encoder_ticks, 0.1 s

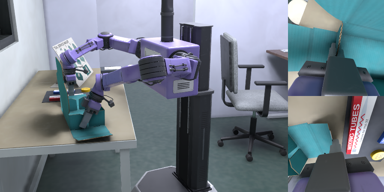R joints 106 61 69 106 -55 -96 73, 493 -285 41, 0 1 -100, -1 -100 -1, 0. L joints 105 39 64 118 -97 -77 109, 515 108 24, 49 -1 -87, -1 -100 0, 6. Torso joints 591. Base. Camera 757 1452 585, -35 -88 -31, -93 38 -2
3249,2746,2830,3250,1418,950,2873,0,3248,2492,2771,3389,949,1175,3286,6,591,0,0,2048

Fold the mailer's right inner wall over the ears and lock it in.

3250,2747,2868,3241,1502,988,2832,0,3241,2490,2767,3386,934,1180,3287,1,590,0,0,2048
